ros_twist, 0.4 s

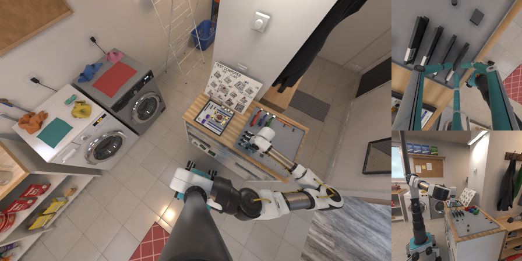R 417 -274 51, 0 0 -100, -98 21 0, 25, tips 0 -19 200, 16 10 199, -17 10 200. Base. Camera 34 11 1065, 34 14 -93, 37 -93 -1

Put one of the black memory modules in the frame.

twist: {linear: {x: 0.000, y: 0.000, z: -0.021}, angular: {x: 0.00, y: 0.00, z: 0.00}}
gripper: {position: 0.025}
thumb: {thumb_x: 0.000, thumb_y: 0.000, thumb_z: 0.000}
index: {index_x: 0.000, index_y: 0.000, index_z: 0.000}
middle: {middle_x: 0.000, middle_y: 0.000, middle_z: 0.000}
cmd_vel: {linear: {x: 0.000, y: 0.000}, angular: {z: 0.000}}
